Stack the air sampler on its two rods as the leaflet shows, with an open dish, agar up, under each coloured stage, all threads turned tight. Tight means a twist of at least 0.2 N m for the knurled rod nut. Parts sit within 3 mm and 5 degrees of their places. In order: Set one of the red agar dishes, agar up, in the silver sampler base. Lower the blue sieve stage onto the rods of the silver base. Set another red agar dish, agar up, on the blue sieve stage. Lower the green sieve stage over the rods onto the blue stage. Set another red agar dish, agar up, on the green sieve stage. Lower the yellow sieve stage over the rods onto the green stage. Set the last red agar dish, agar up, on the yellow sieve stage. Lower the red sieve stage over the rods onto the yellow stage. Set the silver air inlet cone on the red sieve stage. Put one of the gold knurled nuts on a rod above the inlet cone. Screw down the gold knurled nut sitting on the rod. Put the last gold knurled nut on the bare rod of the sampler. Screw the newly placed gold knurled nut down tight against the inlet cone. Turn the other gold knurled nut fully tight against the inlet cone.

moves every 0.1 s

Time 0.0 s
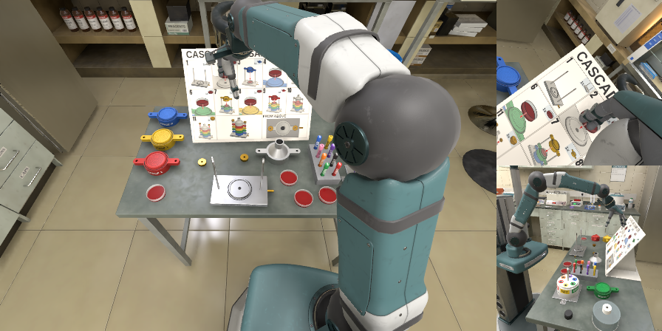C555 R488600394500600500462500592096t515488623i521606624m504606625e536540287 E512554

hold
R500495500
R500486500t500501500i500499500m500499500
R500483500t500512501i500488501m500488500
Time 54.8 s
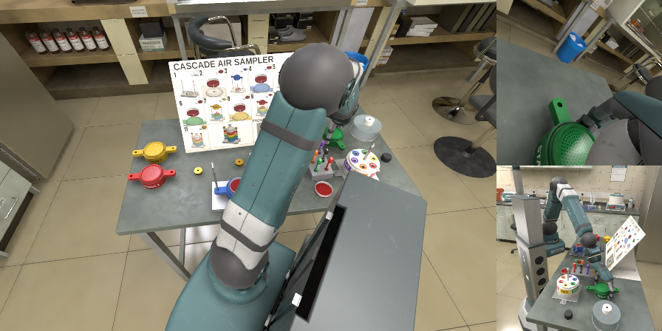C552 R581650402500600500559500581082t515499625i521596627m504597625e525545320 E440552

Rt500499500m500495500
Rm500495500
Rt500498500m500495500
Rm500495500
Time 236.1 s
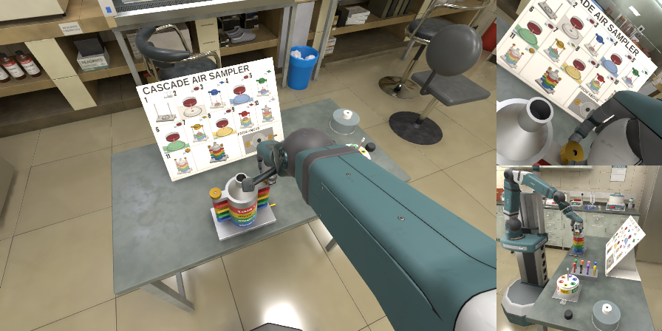C552 R513613327500600500478500598010t512529624i518564625m507544570e541534217 E570552

Ri498484494
Rt504500500i498501500
Rt502497500i499503500
Rt501495500i499504500
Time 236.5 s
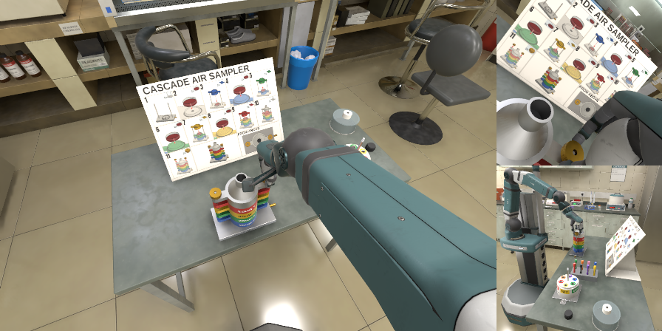C552 R513613327500600500478500598014t516527625i515567625m507544570e541534217 E570552

Rt498496499i501503499
Rt491499499i507501499
Rt485504500i513497500
Rt484508500i514493500
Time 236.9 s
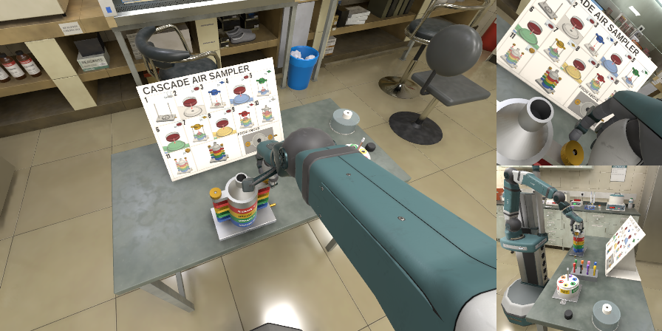C552 R513613327500600500479500598014t505526624i525567625m507544570e541534217 E570552

Rt491509500i509492500
Rt501511499i500489498
Rt510514498i494486496
Rt512515497i492484495
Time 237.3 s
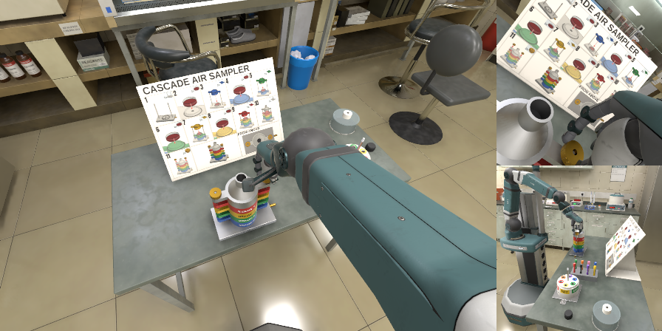C552 R513613327500600500479500598001t501536624i529558624m507544570e541534217 E570552

Rt514509499i494489496
Rt514509499i494489496
Rt514510498i493489495
Rt514512496
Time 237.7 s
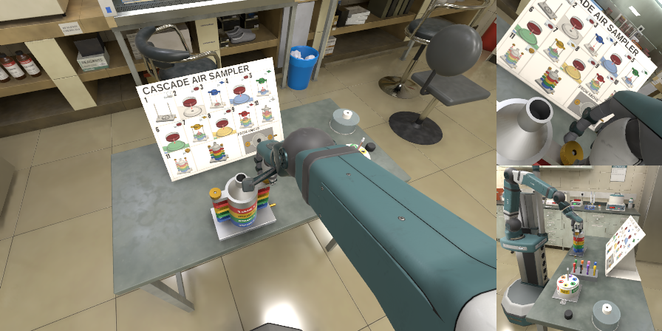C552 R513613327500600500478500598005t505532625i526561625m507544570e541534217 E570552

Rt514513495i493487494
Rt514515494i494486494
Ri495485494
Rt510517494i497484494
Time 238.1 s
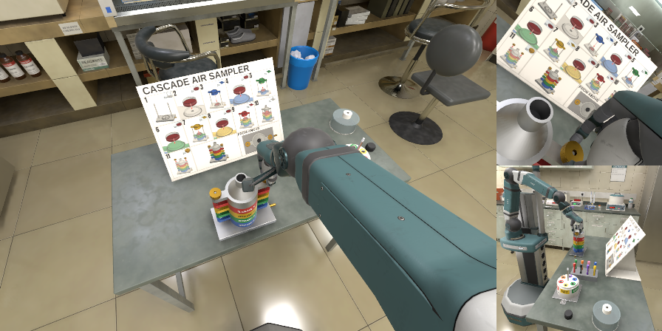C552 R513613327500600500478500598010t513529624i518564625m507544570e541534217 E570552

Rt508518494
Rt502499500i498502500
Rt501496500i499505500
Rt500495500
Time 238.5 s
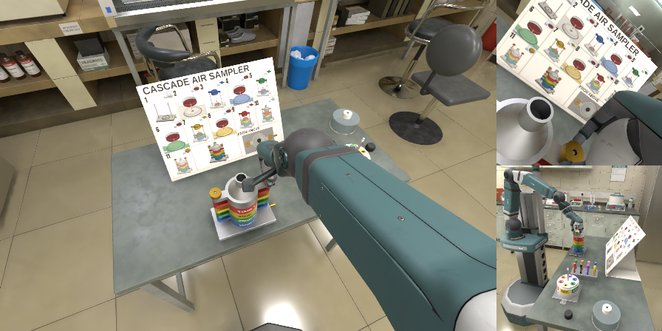C552 R513613327500600500478500598014t516527624i515568625m507544570e541534217 E570552

Rt495497500i505502500
Rt488501500i512498500
Rt484506500i516494500
Rt487509500i512492500
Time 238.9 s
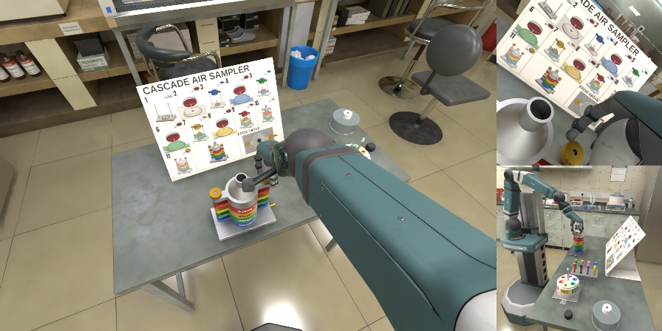C552 R513613327500600500479500598012t502528625i529565625m507544570e541534217 E570552

Rt496510499i503491499
Rt507514499i495487497
Rt512516498i491484495
Rt514510499i493488496
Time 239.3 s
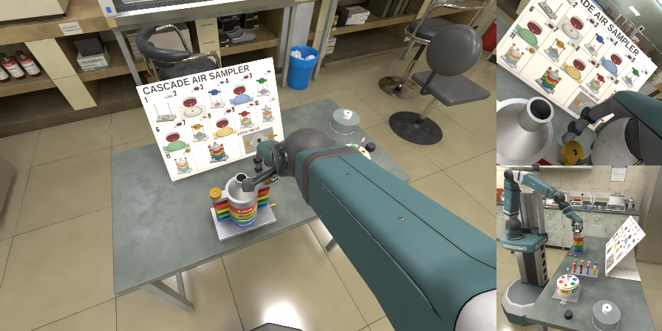C552 R513613327500600500478500598001t501535624i528559625m507544570e541534217 E570552

hold
Rt514510497i494489495
Rt514512496i494488494
Rt514513495i494487494
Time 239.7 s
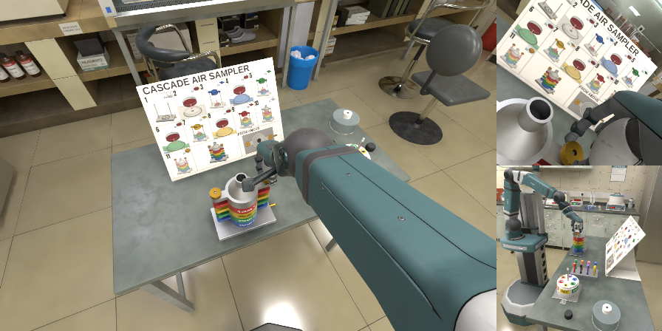C552 R513613327500600500478500598006t506531625i525562625m507544570e541534217 E570552

Ri494486494
Rt512516494i494485494
Rt511517494
Rt510518494
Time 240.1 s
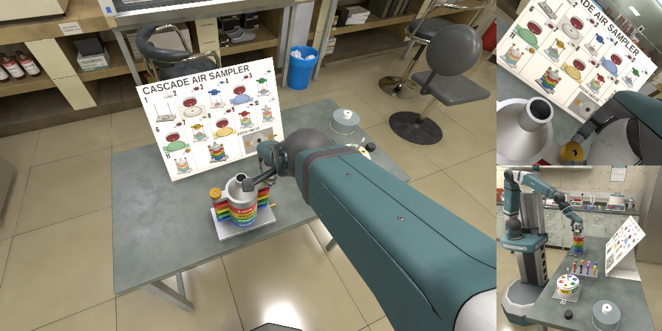C552 R513613327500600500478500598010t514529624i516564625m507544570e541534217 E570552

Rt503500500i498501500
Rt502497500i499504500
R500500500t501495500i499505500
Rt497497499i502503499
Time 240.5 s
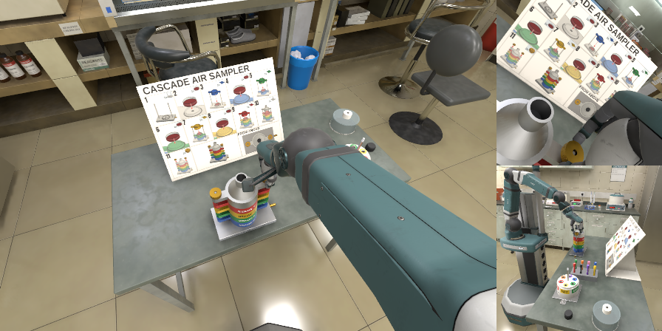C552 R513613327500600500478500598016t516526624i515569625m507544570e541534217 E570552

Rt490500500i509500500
Rt485504500i514495500
Rt485507500i514492500
Rt492509499i507491499
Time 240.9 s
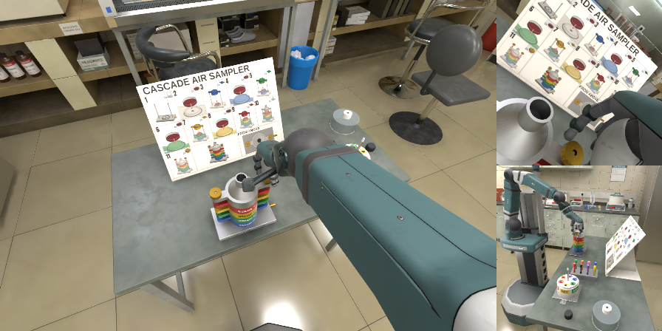C552 R513613327500600500479500598009t500529624i530563625m507544570e541534217 E570552

Rt503512499i499489498
Rt511515498i493485496
Rt512515497i492485495
Rt514510499i493489496
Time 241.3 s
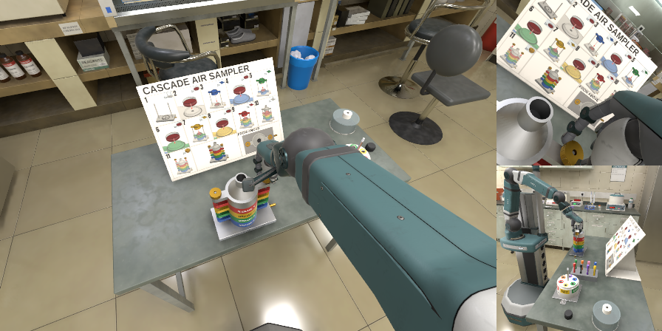C552 R513613327500600500479500598000t501536624i529557625m507544570e541534217 E570552

Rt514509498
Rt515510498i493489495
Rt514512496i493488494
Rt514514495i493488494
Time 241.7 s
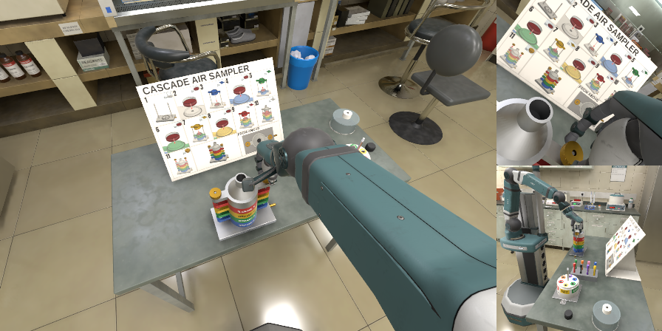C552 R513613327500600500478500598007t506531624i524561625m507544570e541534217 E570552

Rt514515494i494487494
Rt513517494i495485494
Ri497484495
Ri499484495
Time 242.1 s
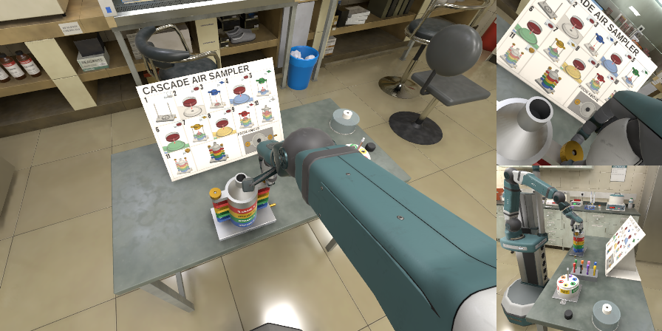C552 R513613327500600500478500598010t515529624i516564625m507544570e541534217 E570552

Rt502498500i498503500
Rt501495500i499505500
Rt499496500i500505500
Rt493498500i506502500
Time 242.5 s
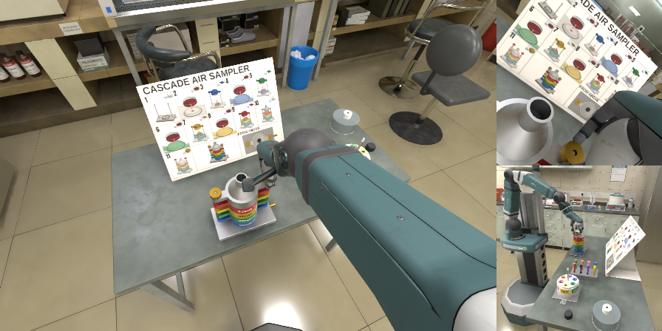C552 R513613327500600500478500598017t516525624i515569625m507544570e541534217 E570552

Rt486503500i512497500
Rt484507500i515493500
Rt489508499i511492499
Rt499511499i502490498
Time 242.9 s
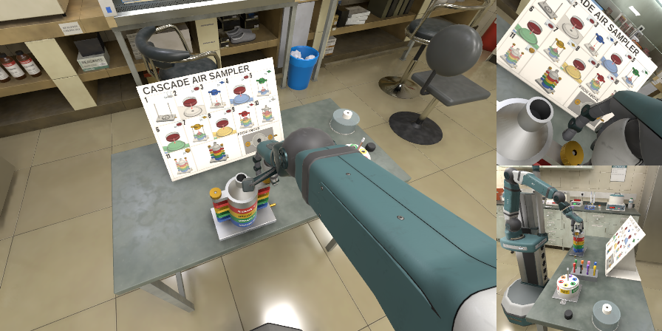C552 R513613327500600500479500598009t500530624i530563625m507544570e541534217 E570552

Rt508514498i494487496
Rt512516498i491484495
Rt514510499i494489496
Ri494489496
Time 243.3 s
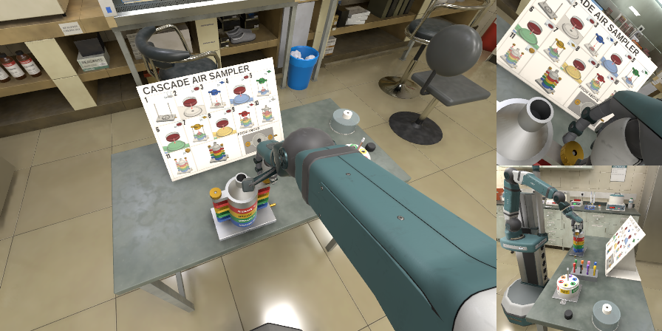C552 R513613327500600500479500598002t502534624i528559625m507544570e541534217 E570552

Rt514511497
Rt514512496i494488495
Rt514513495i494487494
Rt514515495i493487494
